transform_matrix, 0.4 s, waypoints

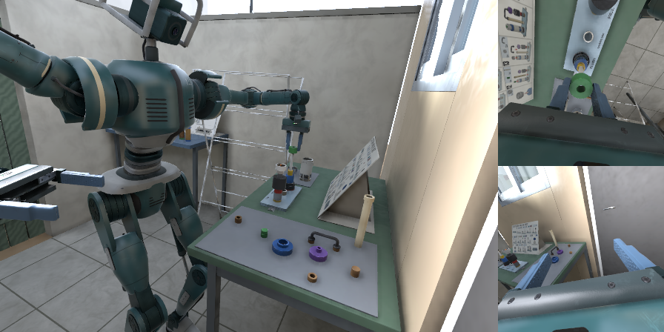R 320 -362 264, 82 57 -4, 57 -82 0, 110. L 317 476 202, 0 0 -100, -97 -22 0, 37. Base. Camera 759 -516 458, -53 79 -31, 82 57 7
right matrix: 0.030 0.571 0.820 0.320 0.022 -0.821 0.571 -0.362 0.999 0.001 -0.038 0.264; gripper: 0.110
left matrix: 0.223 -0.975 0.000 0.317 -0.975 -0.223 0.002 0.476 -0.002 -0.001 -1.000 0.202; gripper: 0.037
base: 0.000 0.000 0.000

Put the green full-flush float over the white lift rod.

left matrix: 0.223 -0.975 0.001 0.317 -0.975 -0.223 0.004 0.478 -0.003 -0.002 -1.000 0.194; gripper: 0.000
